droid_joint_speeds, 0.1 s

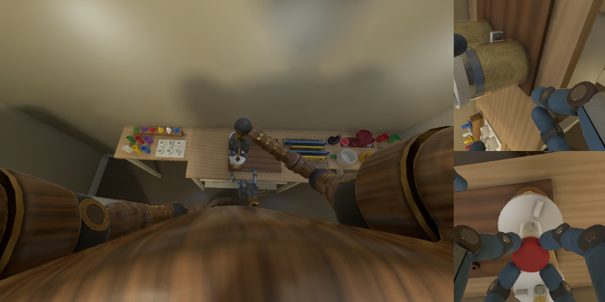R joints 68 30 -111 114 28 -101 21, 466 -111 254, 0 0 -100, 86 51 0, 38, tips 0 -27 179, 29 0 178, 0 32 179, -29 0 179. L joints 28 5 -123 77 -44 -89 155, 308 -135 107, 76 11 -64, -34 -77 -54, 97, tips 0 17 179, 100 0 179, 0 -100 179, -17 0 179. Torso joints 730. Camera 92 -6 1131, 40 -3 -92, -8 -100 0

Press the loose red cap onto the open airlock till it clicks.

[0.00, 0.00, 0.00, 0.00, 0.00, 0.00, 0.00, 0.88, 0.000, 0.000, 0.000, 0.000, 0.000, 0.000, 0.000, 0.000, 0.000, 0.000, 0.000, 0.000, 0.00, 0.01, -0.01, 0.01, 0.01, -0.01, 0.01, 0.50, 0.000, 0.000, 0.000, 0.000, 0.000, 0.000, 0.000, 0.000, 0.000, 0.000, 0.000, 0.000, 0.000]
